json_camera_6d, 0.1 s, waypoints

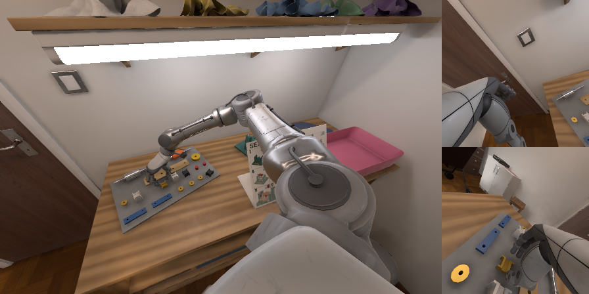R -284 160 735, -3 77 64, -79 38 -48, 35, tips 14 25 134, 25 76 135, 7 76 135, -12 77 131. L -509 15 312, 0 75 66, 70 47 -54, 104, tips 9 10 133, 25 -112 135, 6 -113 135, -11 -113 131. Base. Head -44 41. Camera 656, 0 -75 -66
{"right": {"position": [-0.284, 0.160, 0.735], "rotation": [0.612, 0.521, -0.595, -0.790, 0.377, -0.483], "gripper": 0.035, "thumb": [0.014, 0.025, 0.134], "index": [0.025, 0.076, 0.135], "middle": [0.007, 0.076, 0.135], "ring": [-0.012, 0.077, 0.131]}, "left": {"position": [-0.509, 0.015, 0.312], "rotation": [0.717, -0.456, 0.526, 0.697, 0.471, -0.541], "gripper": 0.104, "thumb": [0.009, 0.010, 0.133], "index": [0.025, -0.112, 0.135], "middle": [0.006, -0.113, 0.135], "ring": [-0.011, -0.113, 0.131]}, "base": [0.000, 0.000, 0.000], "head": [-0.770, 0.714]}

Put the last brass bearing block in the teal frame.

{"right": {"position": [-0.280, 0.182, 0.747], "rotation": [0.609, 0.521, -0.598, -0.793, 0.375, -0.480], "gripper": 0.036, "thumb": [0.015, 0.024, 0.133], "index": [0.025, 0.076, 0.135], "middle": [0.007, 0.077, 0.135], "ring": [-0.012, 0.077, 0.131]}, "left": {"position": [-0.509, 0.015, 0.312], "rotation": [0.717, -0.456, 0.526, 0.697, 0.472, -0.540], "gripper": 0.104, "thumb": [0.009, 0.010, 0.133], "index": [0.025, -0.112, 0.135], "middle": [0.006, -0.113, 0.135], "ring": [-0.011, -0.113, 0.131]}, "base": [0.000, 0.000, -0.001], "head": [-0.766, 0.713]}
